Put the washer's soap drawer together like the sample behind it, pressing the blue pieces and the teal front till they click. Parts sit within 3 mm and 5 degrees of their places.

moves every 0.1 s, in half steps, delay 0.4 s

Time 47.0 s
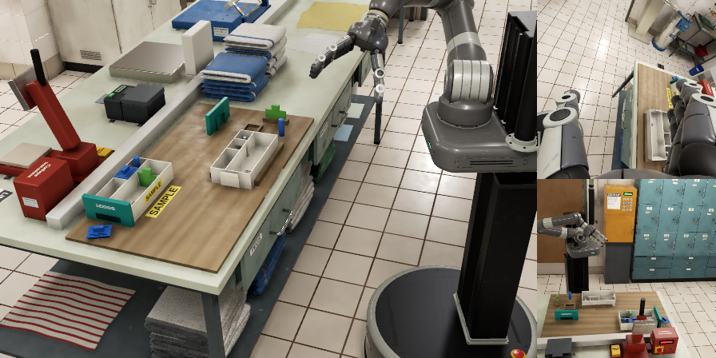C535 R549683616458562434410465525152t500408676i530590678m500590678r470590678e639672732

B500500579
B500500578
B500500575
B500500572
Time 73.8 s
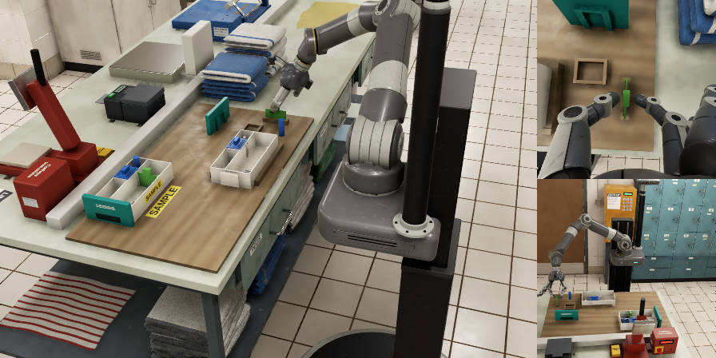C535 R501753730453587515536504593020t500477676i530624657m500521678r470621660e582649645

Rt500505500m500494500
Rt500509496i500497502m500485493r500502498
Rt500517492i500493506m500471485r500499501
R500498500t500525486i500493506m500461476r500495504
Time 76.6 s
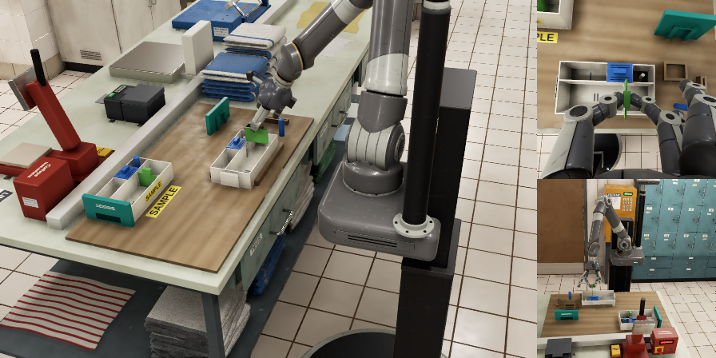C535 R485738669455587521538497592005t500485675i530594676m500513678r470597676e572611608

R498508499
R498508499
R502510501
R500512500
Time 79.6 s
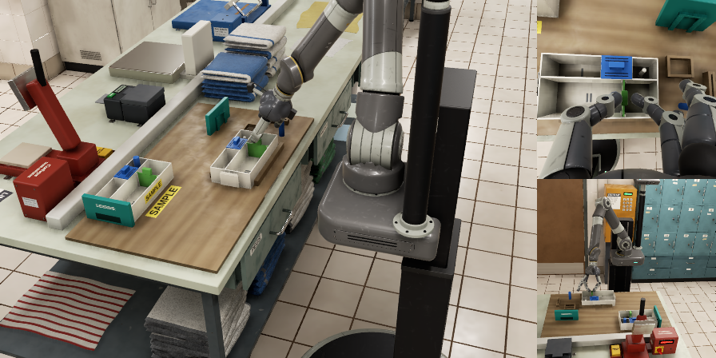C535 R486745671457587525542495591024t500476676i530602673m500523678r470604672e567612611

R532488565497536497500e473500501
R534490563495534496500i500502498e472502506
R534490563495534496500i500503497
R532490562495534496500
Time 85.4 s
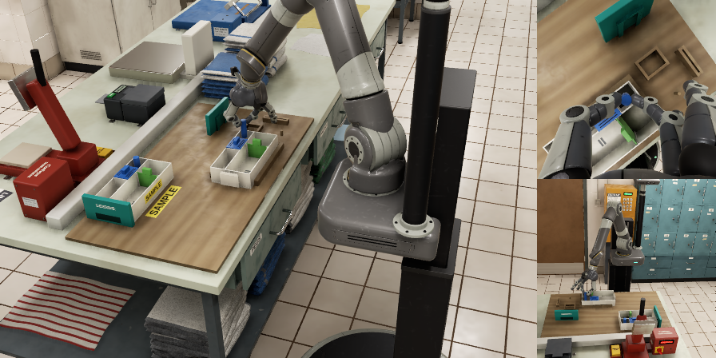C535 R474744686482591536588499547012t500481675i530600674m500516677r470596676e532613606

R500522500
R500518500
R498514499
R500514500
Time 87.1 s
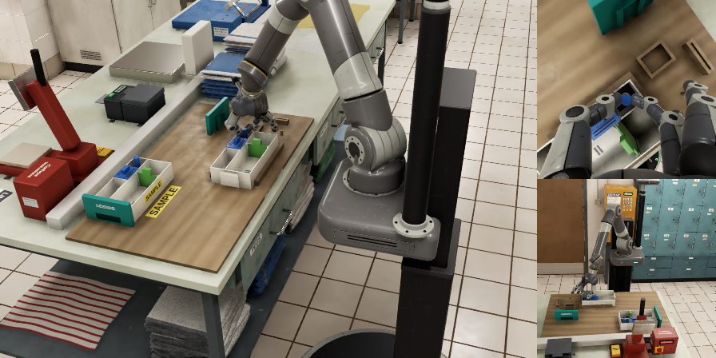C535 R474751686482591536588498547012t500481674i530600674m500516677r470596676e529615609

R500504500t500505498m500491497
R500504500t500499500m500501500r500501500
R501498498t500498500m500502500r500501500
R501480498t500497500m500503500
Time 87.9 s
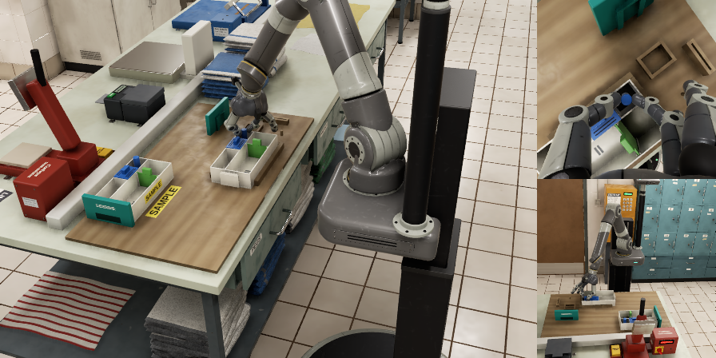C535 R474750686482591536588499547018t500478675i530600674m500519678r470596676e529615608

R475486537500528500500i500505496r500514490
R470492543502532501500i500513489r500512491
R467492550503534500500i500512490r500508493
R466490555503534500500i500511491r500504496
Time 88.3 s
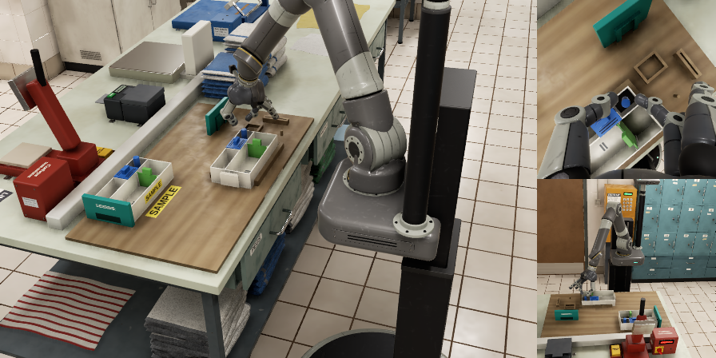C535 R471742691485591538592499540029t500473675i530611668m500525678r470612667e529614607

R464490553503534500500i500508493r500503497
R466492555503534500500i500505496r500503497e453542523
R466490555503534500500
R466490555503534500500
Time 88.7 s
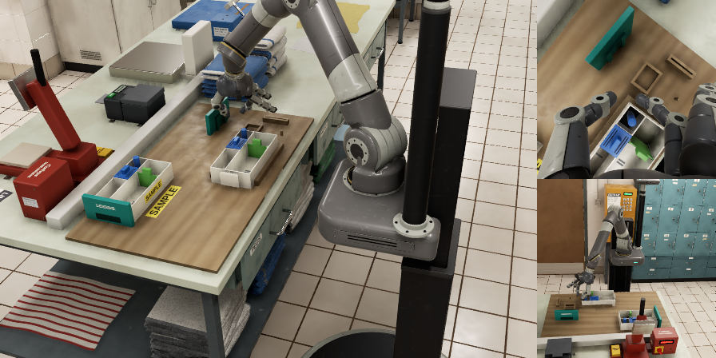C535 R464740702494591541599499516031t500472676i530620661m500526678r470621661e518620609

R466492555503534500500r500503497
R464492553504532501500r500503497
R467492553504532501500r500503497
R473498543502528501500r500503497
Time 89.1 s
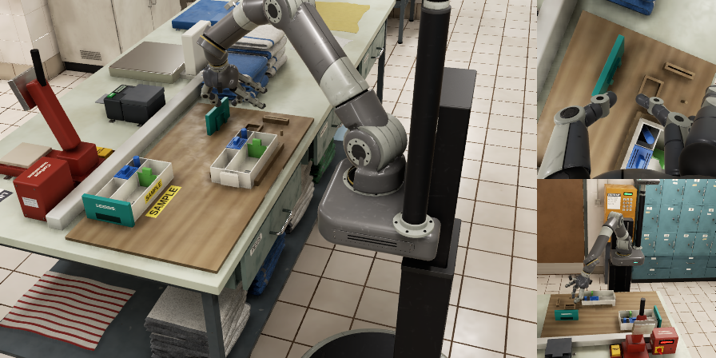C535 R457738714506591542599499489031t500471676i530625657m500526678r470619662e507631615

R479506532502522501500r500503497
R490516522503512500500
R494522511r500505496
R498516506502500501500
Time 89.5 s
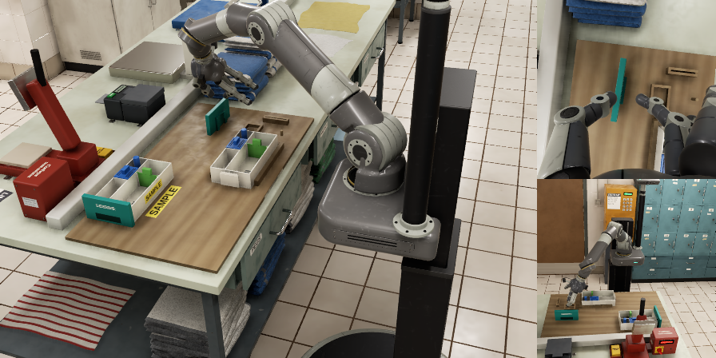C535 R450736725516590540594499465031t500471676i530625657m500526678r470617663e498646622

R499506502r500506495
R500502500r500505496
Rr500504496
hold
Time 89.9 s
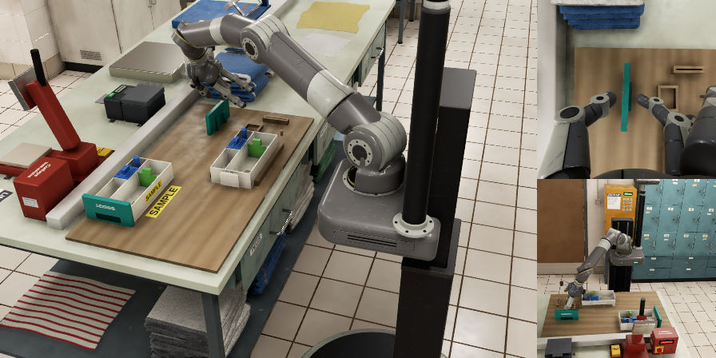C535 R448740728518590540591500459031t500471676i530625657m500526678r470619662e495653625

hold
R502514501
R502528501
R500538500
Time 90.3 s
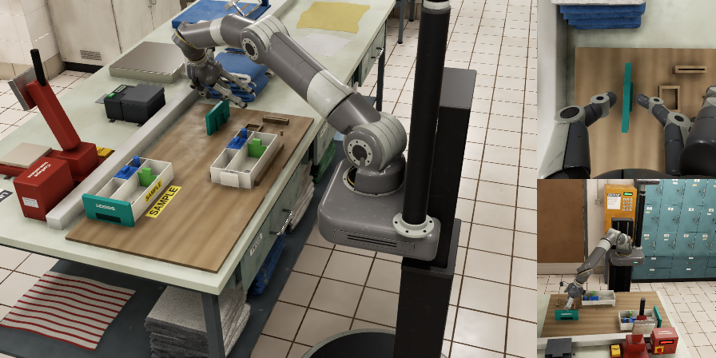C535 R448741728518590540591500460031t500471676i530625657m500526678r470623658e495653625

R500540500
R501534498
R500522500
R500512500
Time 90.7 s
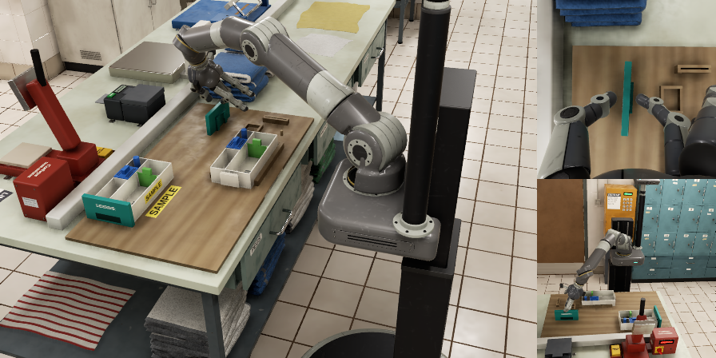C535 R449746728518590540591500459031t500471676i530625657m500526678r470624657e494655625

R500506500
hold
hold
hold
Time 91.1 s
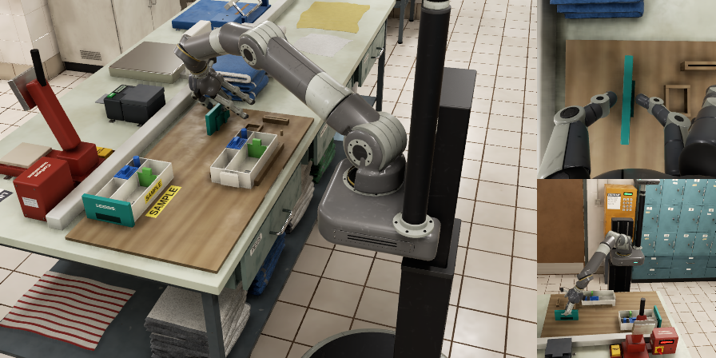C535 R449751728518590540591500460031t500471676i530625657m500526678r470624657e493658626

Rt500508500m500492500
Rt500512500m500489500
Rt500512500m500489500
Rt500504499i500499501m500495499r500499501
Rt500511495i500495504m500483493r500495505
Rt500518491i500493506m500472486r500493506
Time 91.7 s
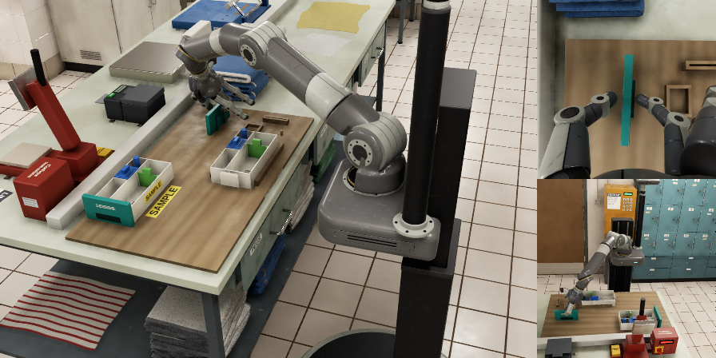C535 R449752728518590540591500460024t500475676i530625657m500522678r470624657e493658626

R501490498t500521491i500493506m500469484r500493506
R501470498t500521490i500492506m500468482r500492506
R502444491t500522490i500492506m500467482r500492506
R502422478t500521490i500492506r500492506e515452481
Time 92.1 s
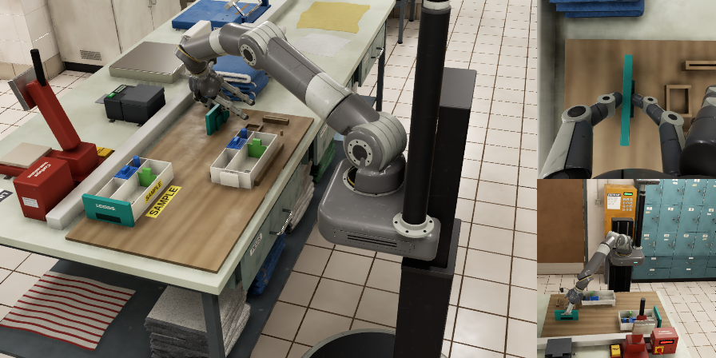C535 R449752728518590540591500460009t500483675i530622659m500515677r470622659e493658626

R503420464i500492505r500492505
R508438452i500492505r500494504
R506460451498492499500
R506476458500476497500i500493504r500495502
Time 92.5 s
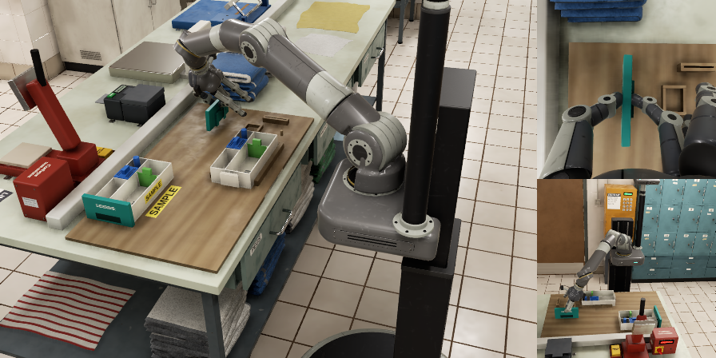C535 R449743727518590540591500460008t500484675i530613667m500515677r470612667e495651623

R507486462500468497500r500497501
R509492461498466499500r500497501
R508494452500464500500t500520491i500497501r500495503
R510496441500466500500
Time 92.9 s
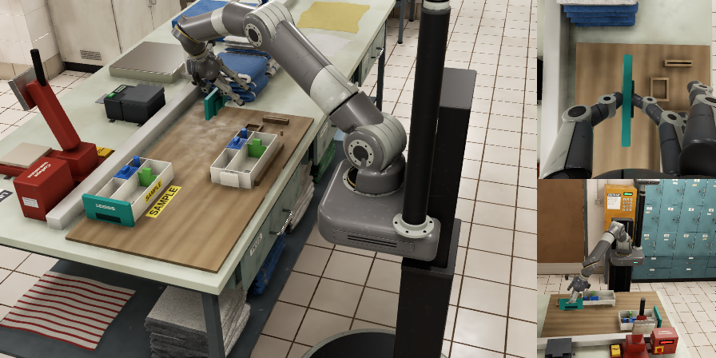C535 R450731717515590541594500465008t500484675i530604672m500515677r470605672e500637615

R511498429498466499500
R512502425498466499500i500497501
R513502423498466499500
R513500423498464499500e551458469
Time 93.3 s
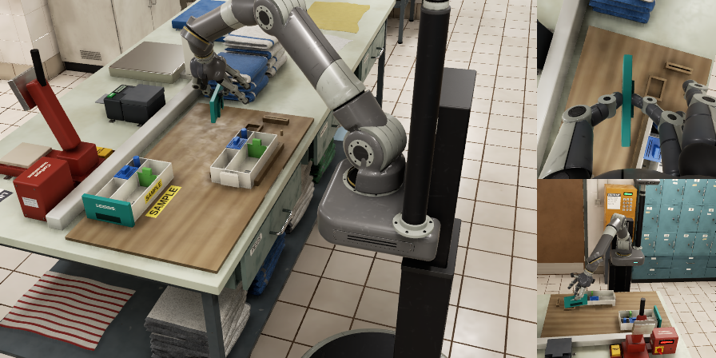C535 R452730707504589545600499491008t500484675i530598675m500515677r470600674e508625607

R512500425500464500500e553462473
R512502425500466500500
R513502423498466499500
R513502423498464499500
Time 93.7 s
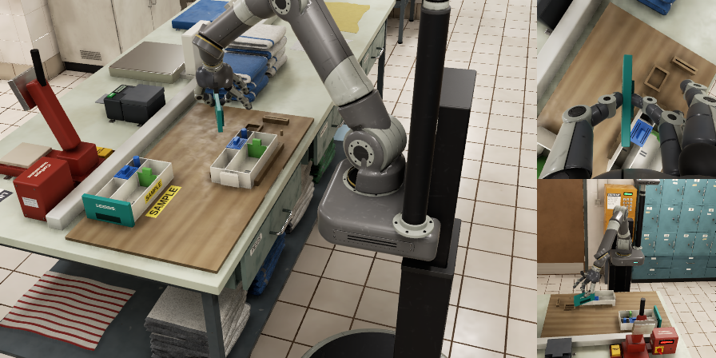C535 R454730691493589544598499518008t500484675i530595676m500515677r470597676e519615599

R514502426498464499500
R512502425498464499500
R512502425498466499500
R512502425498466499500
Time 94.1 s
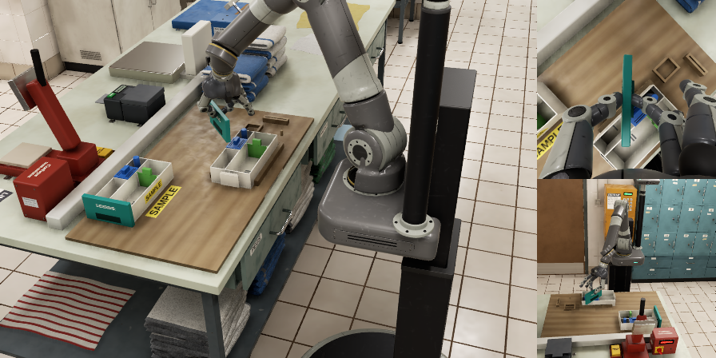C535 R456730673482589541589498545008t500484675i530595676m500515677r470597676e529608591

R512502425498464499500
R512502425498464499500
R511502426498466499500
R511502429498466499500
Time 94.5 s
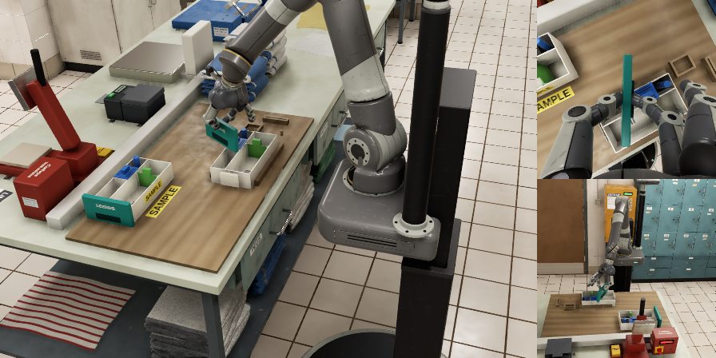C535 R459731656472589535574497567008t500484675i530595676m500515677r470597676e538604585

R509504438498468499500
R505508453497474500500
R502516468497482500500
R502524481
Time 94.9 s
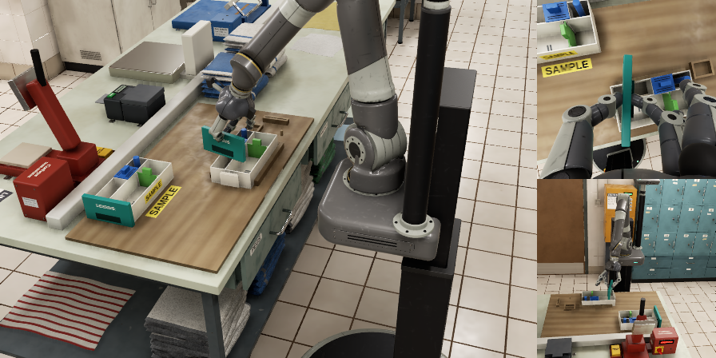C535 R461731640464590526553496585008t500484675i530595676m500515677r470597676e546601578

R502524488
R499512494
R498504499
R500500500500498500500
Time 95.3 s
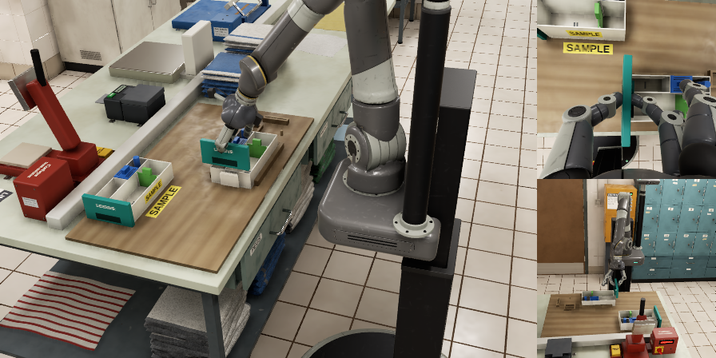C535 R463734630460590520538496593008t500484675i530595676m500515677r470597676e547601577

hold
hold
hold
R500502500501502498500
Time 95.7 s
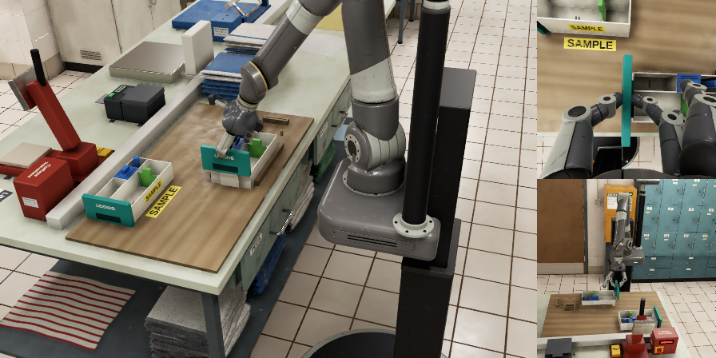C535 R463736629460590519537497593008t500484675i530595676m500515677r470597676e546601579

R500506500
R498510499
R502512501
R503508505
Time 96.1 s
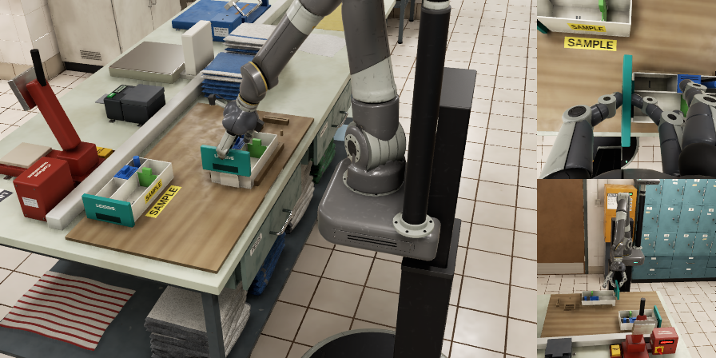C535 R463736629460590519537497593008t500484675i530595676m500515677r470597676e546601579

R504502508
R501504506
R502510501
R500518500
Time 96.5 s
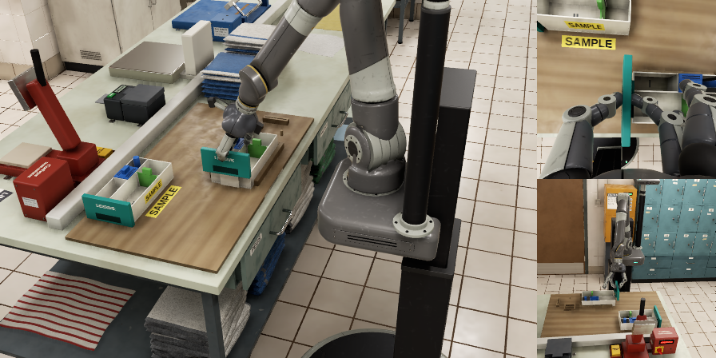C535 R463739629461590520538496593008t500484675i530595676m500515677r470597676e544602581

R501524498
R500528500503500500500
R500532500
R501534498500500500500
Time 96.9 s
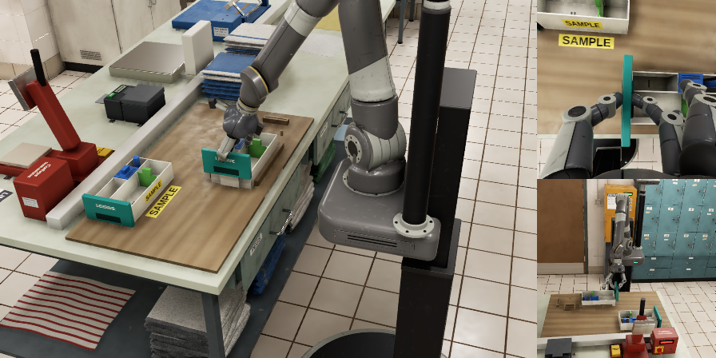C535 R463740630461590520538496593008t500484675i530595676m500515677r470597676e543602583

R502530501
R502524501
R500518500
R501516498
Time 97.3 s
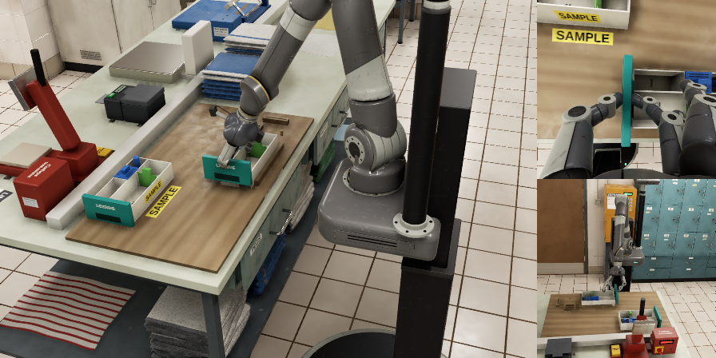C535 R463747630461590520537495593008t500484675i530595676m500515677r470597676e538604588

R500518500
R502518501t500521490r500500499
Rt500522490m500466482
R502510501m500465481r500499500
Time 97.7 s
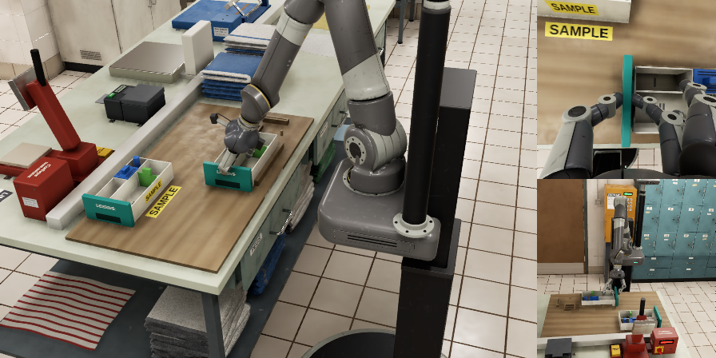C535 R463751630461590520538495593008t500484674i530595676m500515677r470597676e536605590

R502504501t500523489r500498501
R502498501
R502492501t500523489
R500492500
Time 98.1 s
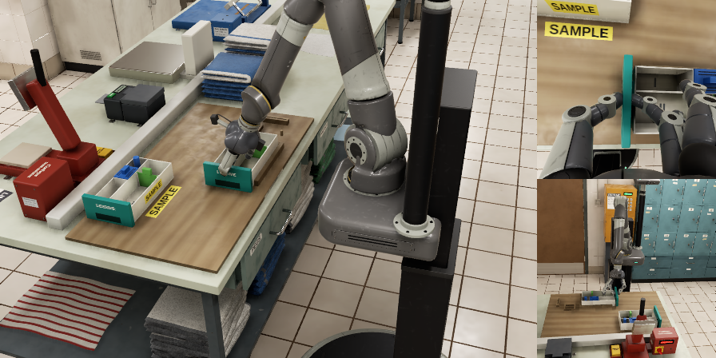C535 R463751630460589521538495593007t500484674i530595676m500515677r470597675e536605590

hold
hold
hold
R500500500t500517493m500473487
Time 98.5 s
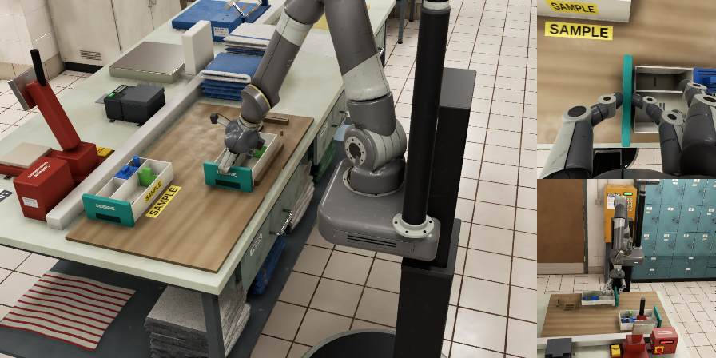C535 R463751630461590520538496593008t500484674i530595676m500515677r470595676e537605589

R500504500t500506498m500490497
Rt500499500m500501500
R500496500t500498500m500502500
R500482500t500497499m500503499
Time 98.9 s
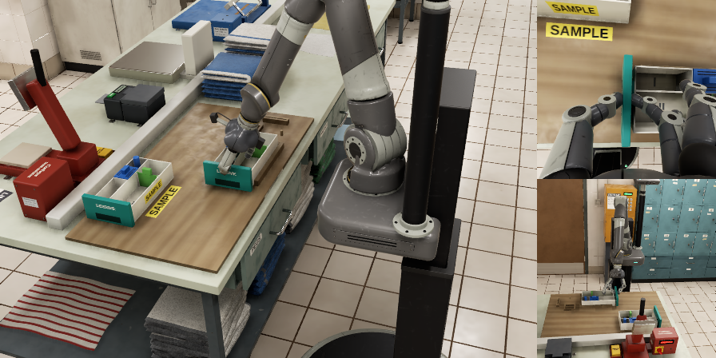C535 R463750630461590520538496593008t500484675i530595676m500515677r470595676e536605589

R502464501t500497499m500503499
R508442496t500486500i500514492m500512500r500515492
R513424493t500479501i500517491m500520501r500517491
R523422488t500474501i500517490m500526501r500520487
